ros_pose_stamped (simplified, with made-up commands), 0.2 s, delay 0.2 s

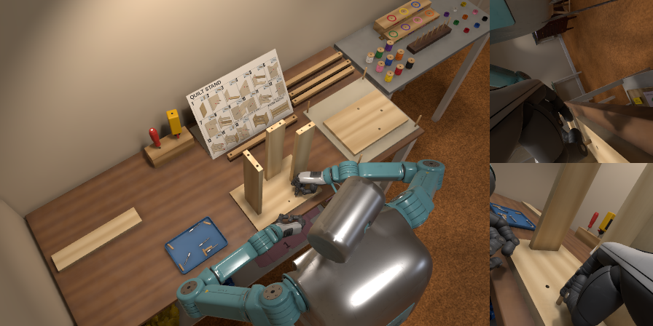R 421 -121 865, 9 44 -90, 78 53 33, 0, tips 21 44 80, 17 46 124, 6 43 75. L 361 -47 865, 67 -56 -48, 66 75 4, 6, tips 18 -32 106, 18 -62 108, 6 -43 74. Base. Camera -114 457 2397, 43 -28 -86, -57 -82 -2
right_pose: {position: {x: 0.4209, y: -0.1212, z: 0.8646}, orientation: {x: -0.432, y: -0.872, z: -0.221, w: 0.059}}
right_gripper: {position: 0.0000}
right_thumb: {thumb_x: 0.0213, thumb_y: 0.0441, thumb_z: 0.0804}
right_index: {index_x: 0.0174, index_y: 0.0463, index_z: 0.1240}
right_middle: {middle_x: 0.0060, middle_y: 0.0435, middle_z: 0.0747}
left_pose: {position: {x: 0.3613, y: -0.0465, z: 0.8652}, orientation: {x: 0.310, y: 0.803, z: -0.164, w: 0.482}}
left_gripper: {position: 0.0061}
left_thumb: {thumb_x: 0.0177, thumb_y: -0.0315, thumb_z: 0.1061}
left_index: {index_x: 0.0181, index_y: -0.0622, index_z: 0.1078}
left_middle: {middle_x: 0.0059, middle_y: -0.0431, middle_z: 0.0736}
base: {forward: 0.0000, left: 0.0000, turn_left: 0.000}

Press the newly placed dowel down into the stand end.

right_pose: {position: {x: 0.4203, y: -0.1221, z: 0.8612}, orientation: {x: -0.435, y: -0.873, z: -0.212, w: 0.062}}
right_thumb: {thumb_x: 0.0219, thumb_y: 0.0446, thumb_z: 0.0811}
right_index: {index_x: 0.0165, index_y: 0.0498, index_z: 0.1250}
right_middle: {middle_x: 0.0059, middle_y: 0.0435, middle_z: 0.0746}
left_pose: {position: {x: 0.3621, y: -0.0468, z: 0.8652}, orientation: {x: 0.310, y: 0.803, z: -0.164, w: 0.482}}
left_thumb: {thumb_x: 0.0173, thumb_y: -0.0311, thumb_z: 0.1061}
left_index: {index_x: 0.0179, index_y: -0.0624, index_z: 0.1078}
left_middle: {middle_x: 0.0058, middle_y: -0.0433, middle_z: 0.0739}
base: {forward: 0.0001, left: 0.0000, turn_left: 0.000}
